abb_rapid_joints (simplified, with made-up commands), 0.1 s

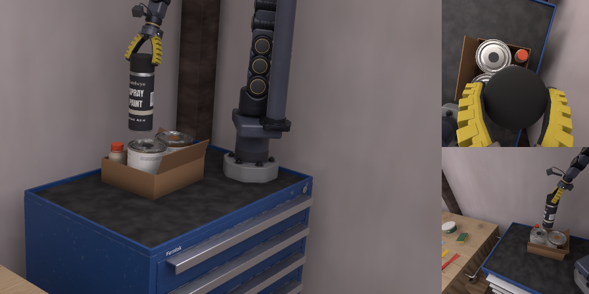R joints 9 -1 -6 30 -139 -19 -85, 327 53 340, 24 34 -91, 82 -58 0, 62. Camera 323 1797 670, -12 -94 -31, -99 10 7
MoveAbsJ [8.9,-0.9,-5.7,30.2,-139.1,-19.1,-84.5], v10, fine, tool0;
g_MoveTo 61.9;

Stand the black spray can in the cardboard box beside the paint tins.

MoveAbsJ [11.3,-0.8,-5.2,30.1,-140.2,-19.3,-86.2], v100, fine, tool0;
g_MoveTo 52.0;
